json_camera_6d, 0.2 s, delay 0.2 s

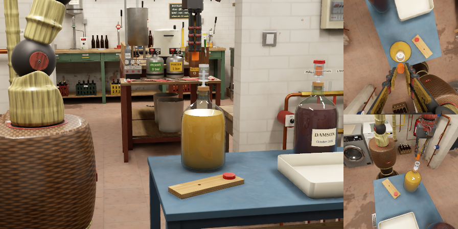R 84 -246 1609, 0 98 19, -13 19 -97, 23. Camera 527, -1 -98 -20
{"arm": {"position": [0.084, -0.246, 1.609], "rotation": [0.992, 0.021, -0.124, -0.126, 0.193, -0.973], "gripper": 0.023}}

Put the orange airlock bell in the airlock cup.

{"arm": {"position": [0.100, -0.243, 1.608], "rotation": [0.992, 0.021, -0.124, -0.126, 0.192, -0.973], "gripper": 0.021}}
